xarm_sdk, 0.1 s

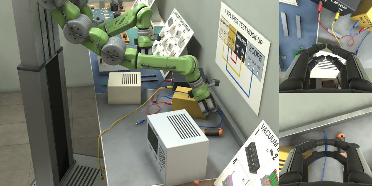R 734 -104 80, 48 7 -88, 16 -99 0, 0, tips 18 -6 130, 18 5 130, -18 6 131, -18 -6 131. L 374 140 156, 9 -15 -98, 52 -84 18, 2, tips 18 11 144, 18 -7 145, -18 -8 144, -18 9 144. Base. Camera 806 -1637 1014, -22 84 -49, 97 25 0
right.set_servo_cartesian([734.2, -103.8, 79.5, 179.8, -28.8, 9.1])
right.set_gripper_position(0)
right.move_thumb(18.4, -5.8, 129.8)
right.move_index(18.4, 5.1, 129.9)
right.move_middle(-18.4, 5.7, 130.5)
right.move_ring(-18.4, -5.8, 130.7)
left.set_servo_cartesian([374.4, 139.8, 155.6, 169.7, 0.0, 31.9])
left.set_gripper_position(10)
left.move_thumb(18.5, 10.7, 144.1)
left.move_index(18.4, -6.9, 145.4)
left.move_middle(-18.4, -8.4, 144.2)
left.move_ring(-18.4, 9.4, 144.4)
base.move(0.0, 0.0, 0.0)

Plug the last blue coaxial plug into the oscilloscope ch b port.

right.set_gripper_position(23)
right.move_thumb(18.4, -14.4, 130.3)
right.move_index(18.4, 13.6, 129.9)
right.move_middle(-18.4, 13.2, 129.5)
right.move_ring(-18.4, -13.3, 129.7)
left.set_servo_cartesian([374.4, 139.7, 155.6, 169.7, 0.0, 31.9])
left.set_gripper_position(0)
left.move_thumb(18.5, -6.0, 136.0)
left.move_index(18.4, 15.2, 131.3)
left.move_middle(-18.4, 14.2, 130.7)
left.move_ring(-18.4, -13.2, 130.9)
base.move(0.1, 0.0, 0.0)
